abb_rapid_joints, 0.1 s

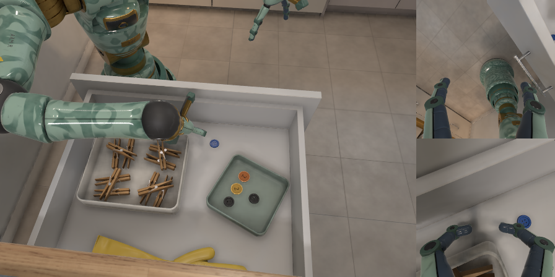R joints 102 39 -97 94 119 -69 23, 424 -47 30, -22 47 -85, 91 42 0, 29, tips 0 -20 85, 0 20 85. L joints 106 49 -67 103 -80 115 -33, 408 181 172, 0 0 -100, 0 -100 0, 83, tips 0 50 96, 0 -49 97. Torso joints 204. Camera 730 -233 591, -40 30 -87, 63 78 -1
T_ROB_R: MoveAbsJ [101.8,38.9,-97.3,94.2,118.9,-68.7,23.4], vmax, fine, tool0;
T_ROB_R: g_MoveTo 28.6;
T_ROB_R: Set_thumb [0.0,-19.9,84.6];
T_ROB_R: Set_index [0.0,19.5,85.2];
T_ROB_L: MoveAbsJ [106.1,49.0,-67.3,103.5,-79.6,115.0,-32.5], vmax, fine, tool0;
T_ROB_L: g_MoveTo 83.2;
T_ROB_L: Set_thumb [0.0,49.7,96.4];
T_ROB_L: Set_index [0.0,-49.3,96.7];
Set_torso [204.4];

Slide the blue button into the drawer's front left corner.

T_ROB_R: MoveAbsJ [100.8,35.6,-96.6,86.7,122.9,-67.7,20.8], vmax, fine, tool0;
T_ROB_R: g_MoveTo 28.8;
T_ROB_R: Set_thumb [0.0,-20.1,84.1];
T_ROB_R: Set_index [0.0,20.1,85.1];
T_ROB_L: MoveAbsJ [106.4,48.9,-67.2,103.3,-79.4,115.2,-32.5], vmax, fine, tool0;
Set_torso [202.4];
